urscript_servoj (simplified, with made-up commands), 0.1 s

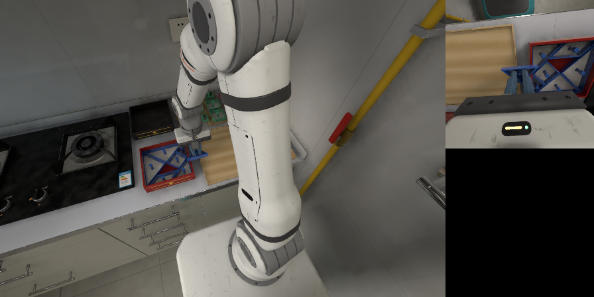R joints -12 16 131 -1 33 13, 433 79 94, 0 -1 -100, 0 100 -1, 11. Torso joints 485. Base. Camera -6 126 688, 57 -19 -80, -32 -95 0
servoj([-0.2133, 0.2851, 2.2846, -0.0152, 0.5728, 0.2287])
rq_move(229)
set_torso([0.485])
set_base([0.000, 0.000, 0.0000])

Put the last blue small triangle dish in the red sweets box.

servoj([-0.3432, 0.3164, 2.2332, -0.0010, 0.5908, 0.3465])
rq_move(240)
set_base([0.000, 0.000, -0.0001])
